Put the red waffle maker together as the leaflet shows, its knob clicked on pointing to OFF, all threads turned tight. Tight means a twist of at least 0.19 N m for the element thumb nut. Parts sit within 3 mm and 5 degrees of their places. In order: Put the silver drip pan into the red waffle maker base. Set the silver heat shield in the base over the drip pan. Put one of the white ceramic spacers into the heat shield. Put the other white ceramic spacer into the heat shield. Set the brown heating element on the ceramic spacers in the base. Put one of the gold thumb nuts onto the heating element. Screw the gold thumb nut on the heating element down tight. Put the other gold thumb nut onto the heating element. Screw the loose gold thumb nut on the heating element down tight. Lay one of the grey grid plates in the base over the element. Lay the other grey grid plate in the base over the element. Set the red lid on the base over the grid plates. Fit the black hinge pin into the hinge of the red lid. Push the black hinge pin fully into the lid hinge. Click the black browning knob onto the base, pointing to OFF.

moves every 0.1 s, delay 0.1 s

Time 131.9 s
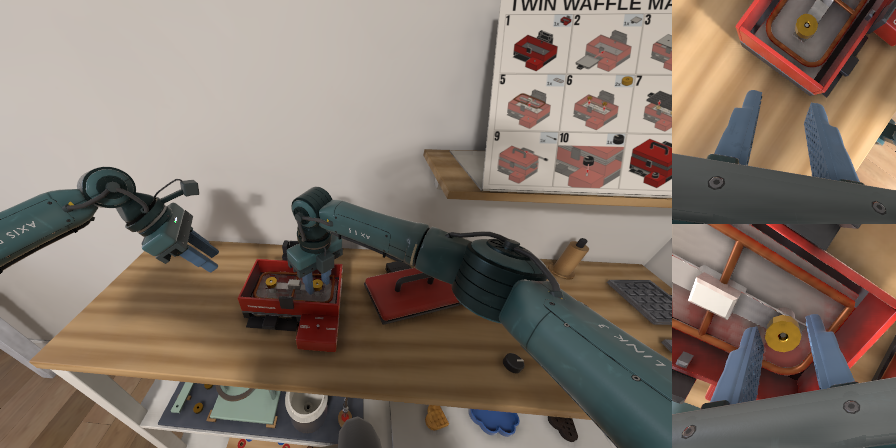C535 R490616351500600500572500570035e549560305 L437595348546588514530500405035e375555275 E504536

R500500500500443500500e501499500
R500500500500443500500
R500500500500442500500
R500500500500442500500
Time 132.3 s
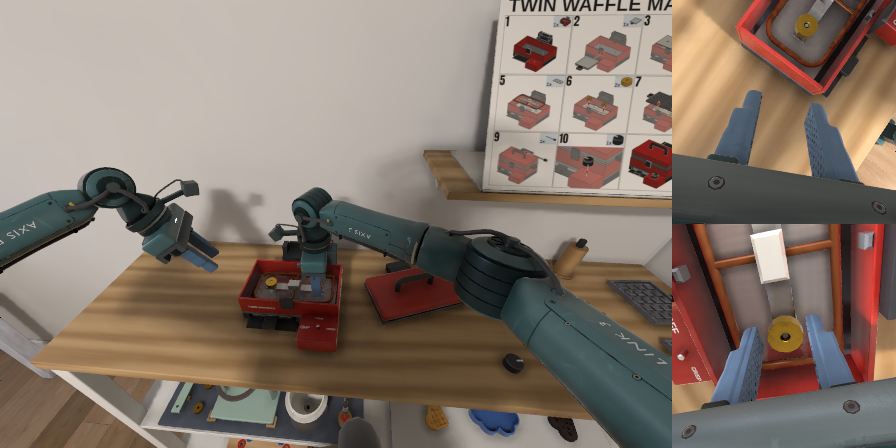C535 R490616351500600500493500600035e550559305 L437595348546588515530500405035e375555275 E504536

R500500499500442499500
R500500500500442499500
R500500500500442500500
R500500500500443500500
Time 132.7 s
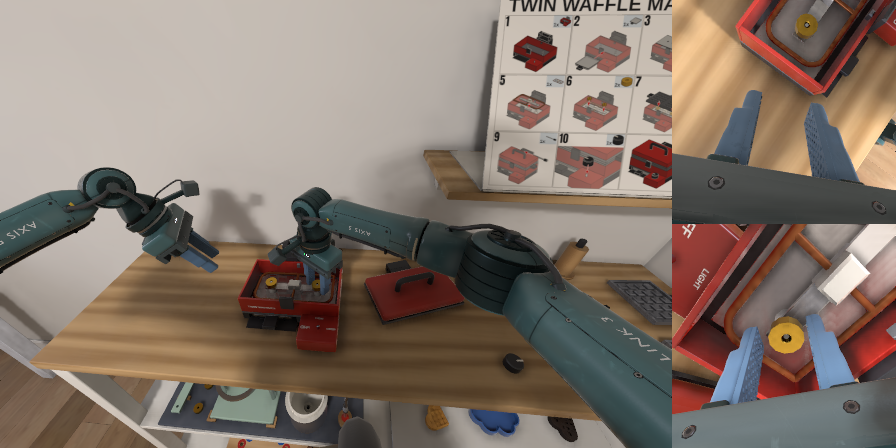C535 R490616351500600500419500558035e550557306 L437595348546588514530500405035e375555275 E504536

R500500500500443499500
R500500500500442499500
R500500500499442500500
R501500500499446500500
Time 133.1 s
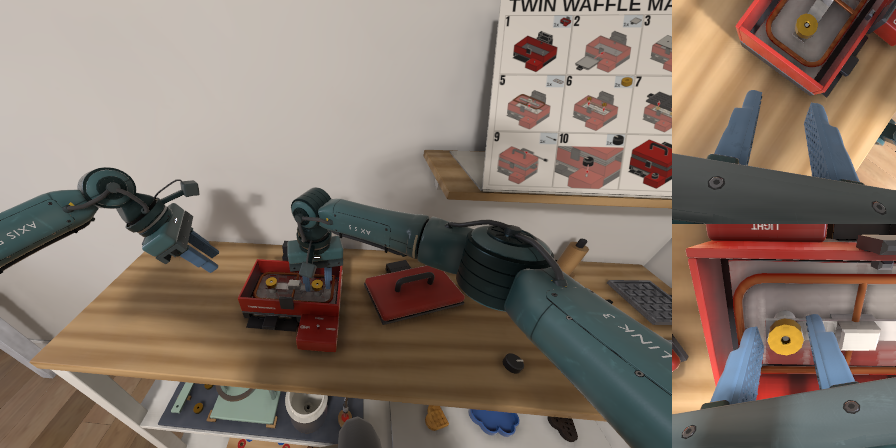C535 R490616351501600500403501475035e550555306 L437595348546588514530500405035e375555275 E504536

R500500500500467500500
R500500500500488500500
hold
hold
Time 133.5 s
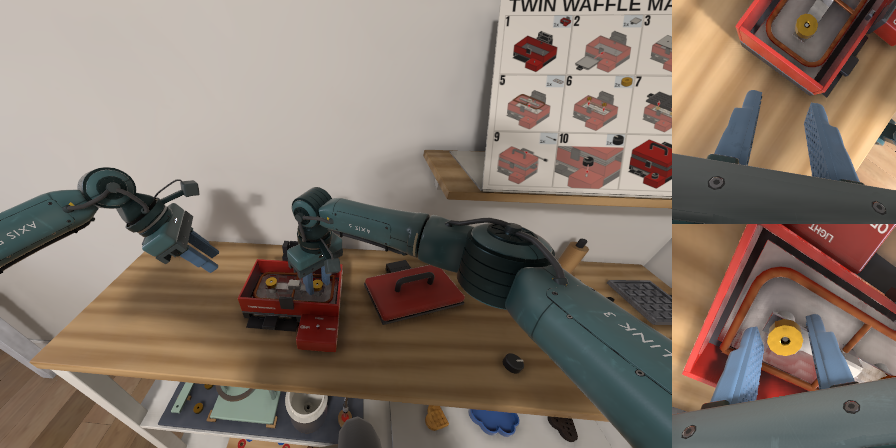C535 R490616351500600499421500438035e550555306 L437595348546588514530500405035e375555275 E504536

R500500500500501500488
hold
hold
hold
R500500500501504500500
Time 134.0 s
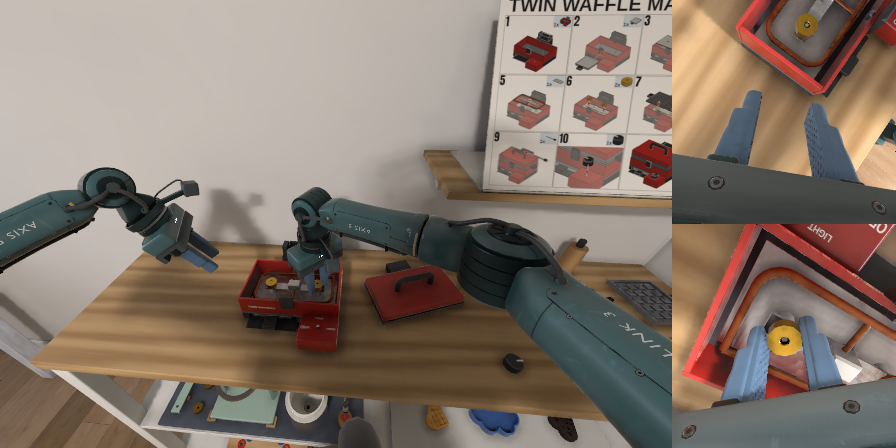C535 R490616351500600499421500439025e550555306 L437595348546588514530500405035e375555275 E504536

R500500501501524500500e501505499
R500501501500546500500
R500501501500556500500
R500501501501558500500
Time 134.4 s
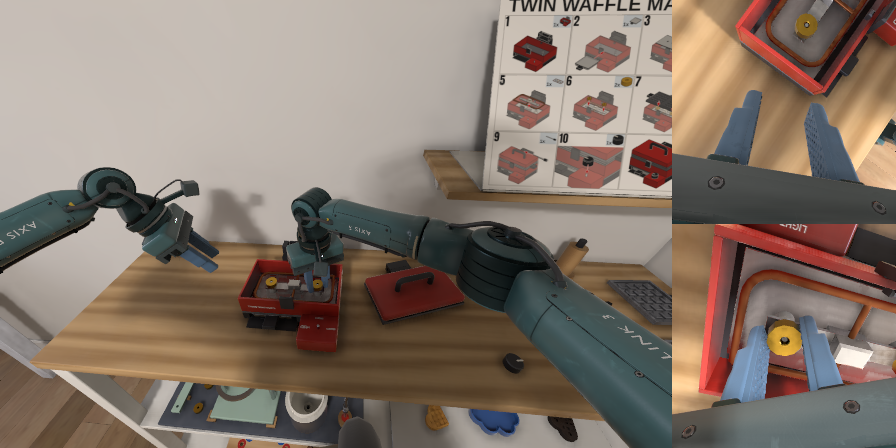C535 R490616351500600500405500470025e550556306 L437595349546588515530500405035e375555275 E504536

R501501501500558500500
R501501501500558500500
R501501501500558500500
R502501501500558500500
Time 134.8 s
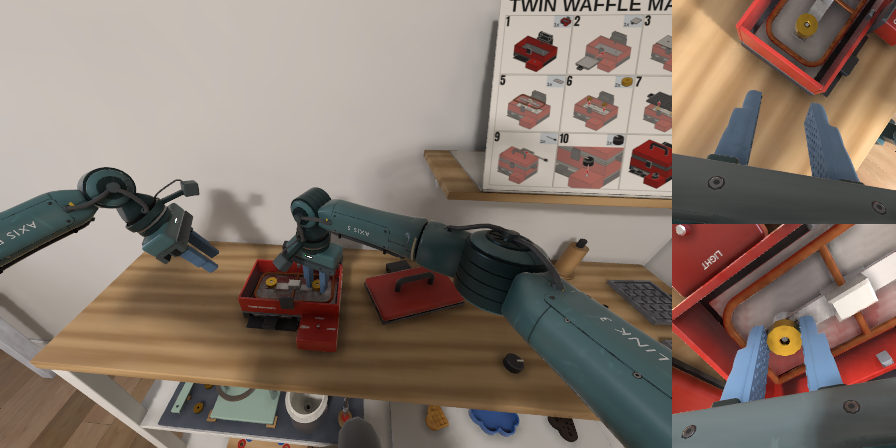C535 R490616351500600500416501554025e549557306 L437595348546588515530500405035e375555275 E504536

R502501501500558500500
R502501501500558500500
R502501500500558500500
R502501500500558500500e501508498
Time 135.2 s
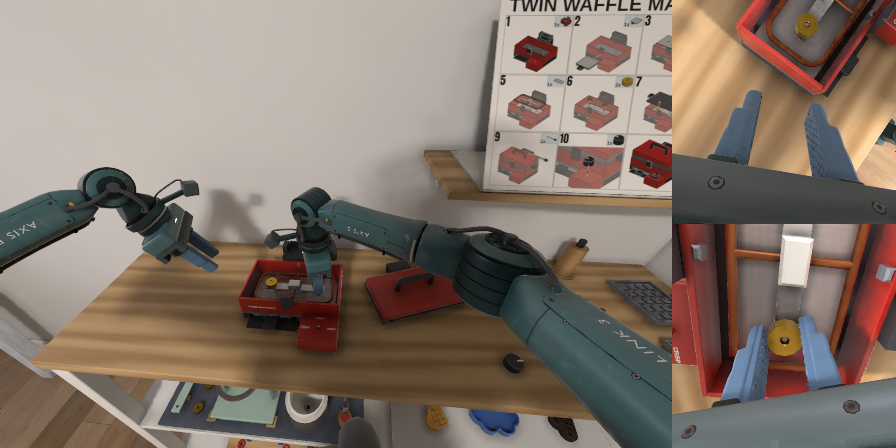C535 R490616351500600500487500599025e549558305 L437595348546588514530500405035e375555275 E504536

R502501499499558500500
R502501499499558500500
R502501499499558500500
R501500499499558500500
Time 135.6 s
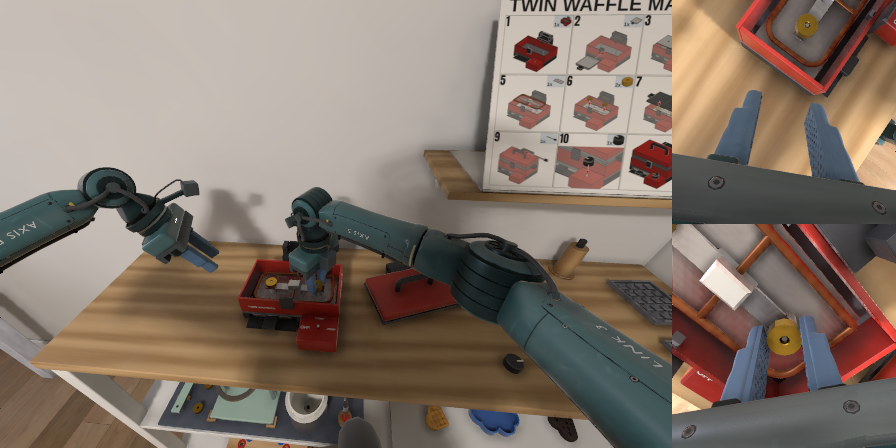C535 R490616351499600500568501573025e549561305 L437595348546588514530500405035e375555275 E504536

R501500499499559500500
R501500498500558500500
R500500498500558500500
R500500498499558500500
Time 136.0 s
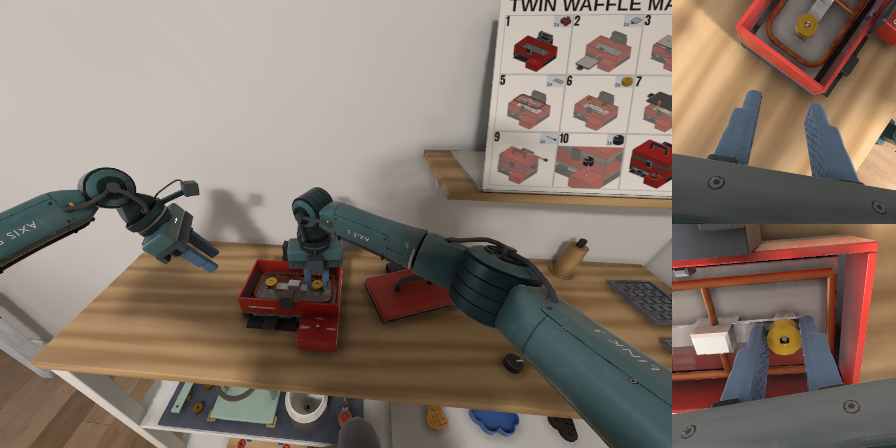C535 R490617351500600501600500494025e549562304 L437595348546588514530500405035e375555274 E504536

R500500499499558501500
R499500499500558501500e498509497
R499500499500558501500
R499500499500557501500
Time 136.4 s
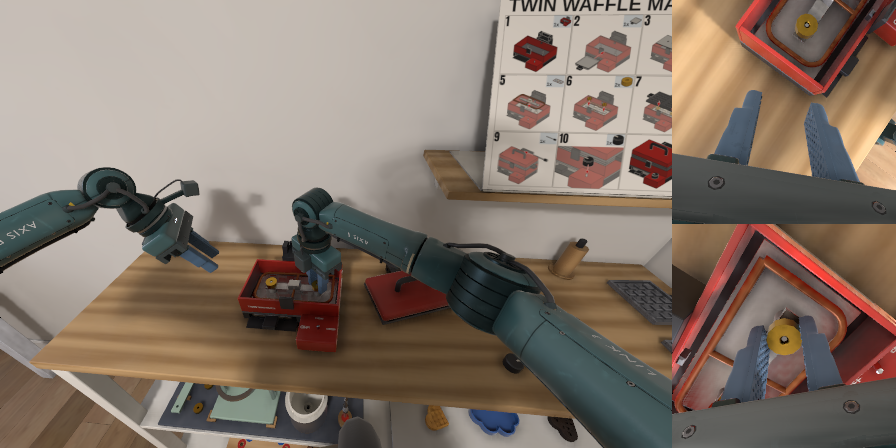C535 R490617351500600501559500419025e548565304 L437595348546588514530500405035e375555275 E504536

R499500500500557501500
R499500500500554501500
R499500500500534501500
hold
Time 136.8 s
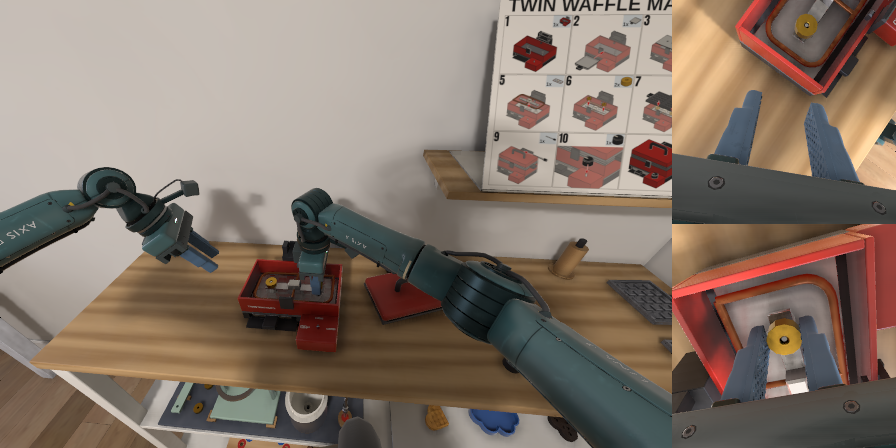C535 R490617351501600501478501402025e547568303 L437595349546588515530500405035e375555275 E504536

hold
R499500501500500500500
hold
hold
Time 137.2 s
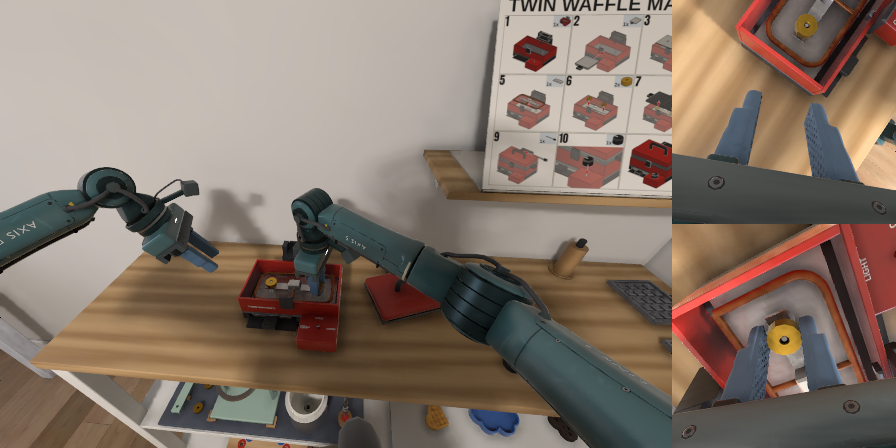C535 R490617351501600500468501405025e547568303 L437595349546588515530500405035e375555275 E504536

R499500501500499501510
hold
hold
R500500500
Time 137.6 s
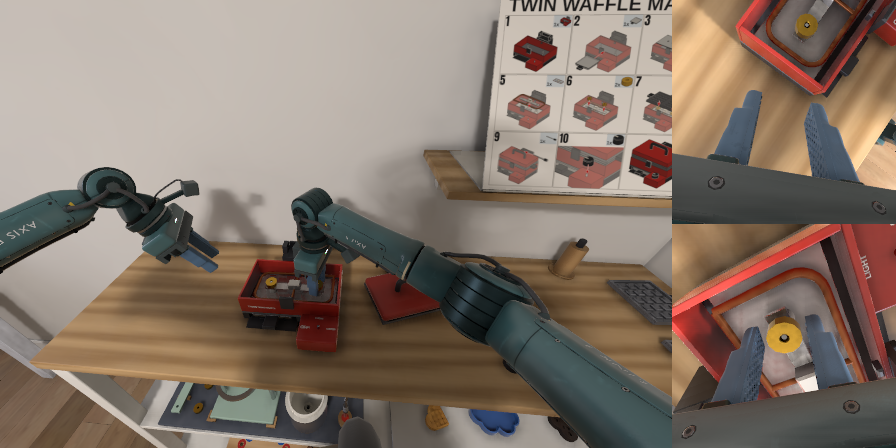C535 R490617351500600500468500405035e547568302 L437595348546588514530500405035e375555275 E504536

R500500500500496500500
R500500500500476499500
R501500500500454499500
R501500499500444500500
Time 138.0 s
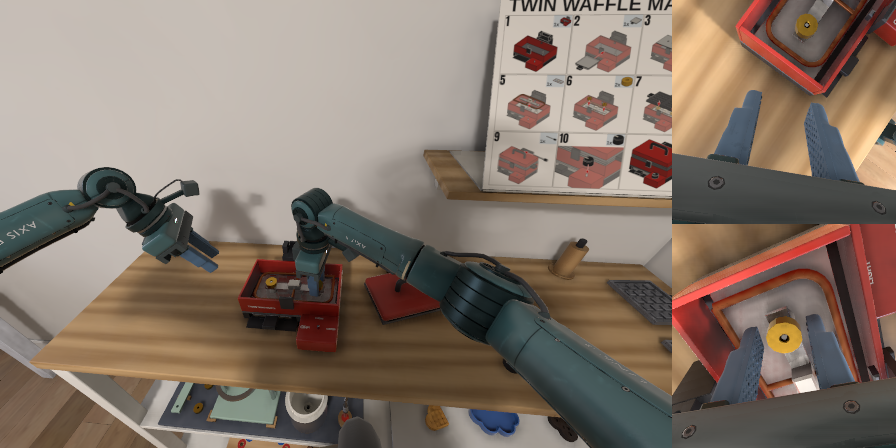C535 R490617351500600500483500401035e547567303 L437595348546588514530500405035e375555275 E504536

R500500499500442500500
R500500499500442500500
R500500500500442499500
R500500500500442499500
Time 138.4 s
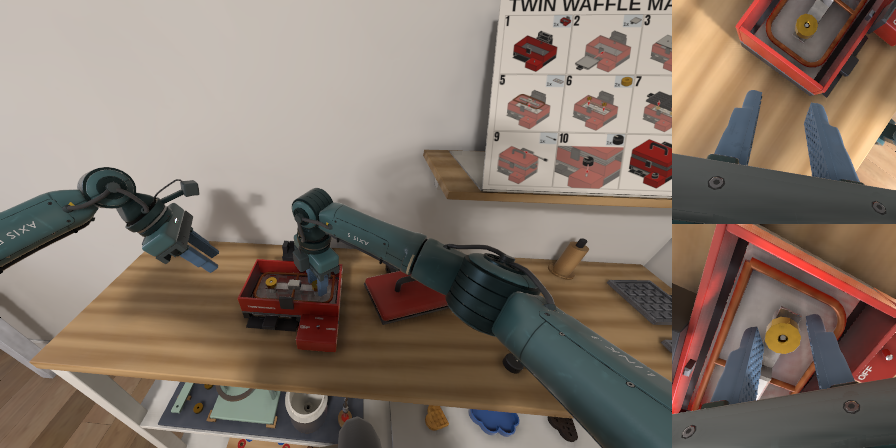C535 R490617351500600500564500423035e549564304 L437595348546588515530500405035e375555275 E504536

R500500500500442500500
R501500500500442500500e502498501
R501500500500442500500
R500500500500442500500
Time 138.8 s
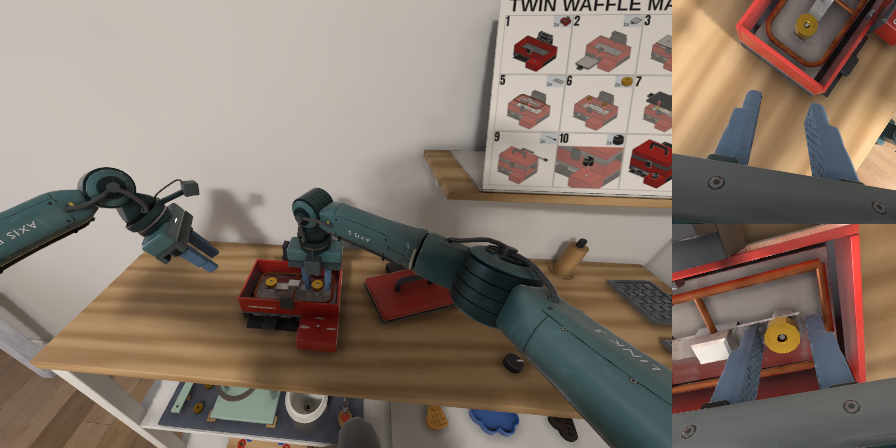C535 R490617351500600500600500500035e549562305 L437595348546588514530500405035e375555275 E504536

R500500500500442500500
R500500500500442499500
R500500500500442499500
R500500500500442500500
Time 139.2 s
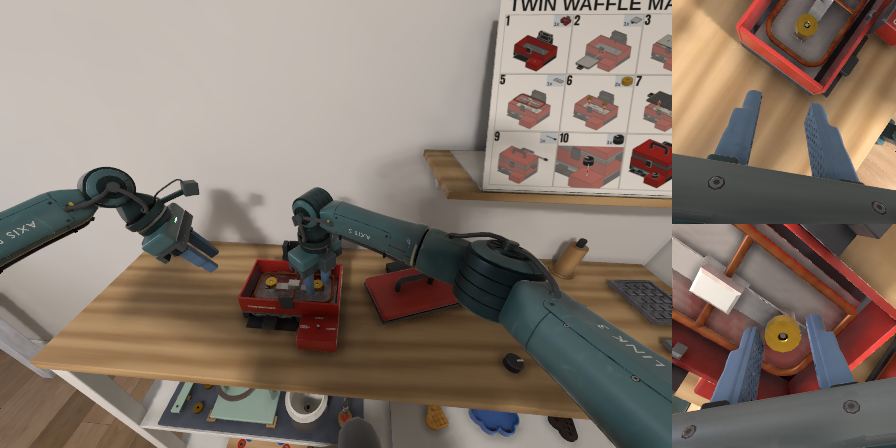C535 R490617351501600499555500584035e549559305 L437595348546588515530500405035e375555275 E504536

R500500500500442500500
R500500500500443500500
R500500500500442500500
R500500500500442500500
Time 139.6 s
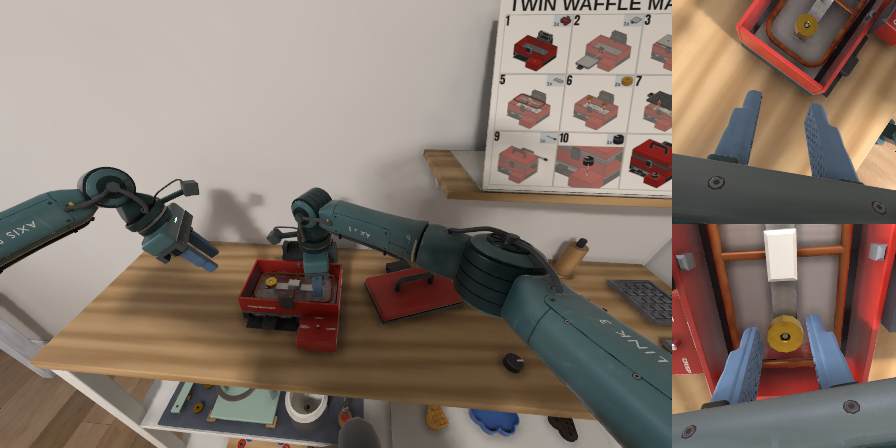C535 R490616351501600500481500598035e549558306 L437595348546588515530500405035e375555275 E504536

R500500500500442499500
R500500500500442499500
R500500500500442500500e500502500
R500500500500442500500
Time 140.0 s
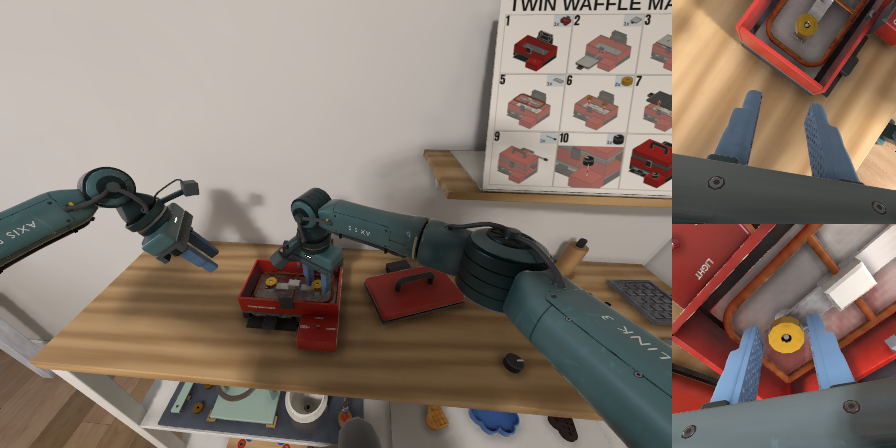C535 R490616351501600500413501548035e549556306 L437595348546588515530500405035e375555275 E504536

R500501500500442499500
R500500500500442499500
R500500499499446499500
R500500500500466500500
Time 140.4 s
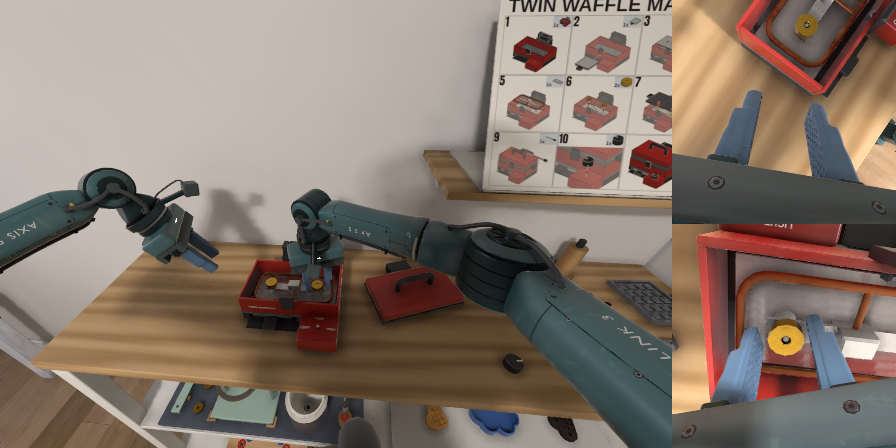C535 R490617351501600501407501463035e550556306 L437595348546588514530500405035e375555275 E504536

hold
hold
hold
R500500500500500500488
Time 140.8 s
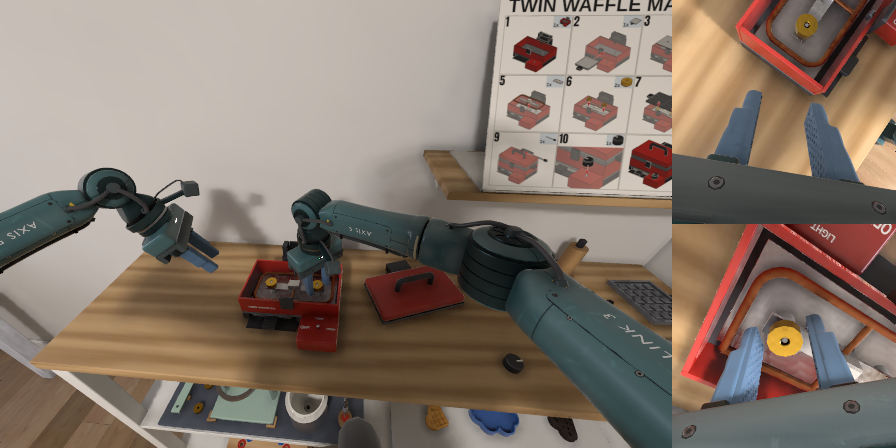C535 R490617351501600501422501438035e550556306 L437595348546588514530500405035e375555275 E504536

hold
hold
hold
R501500500499513500500
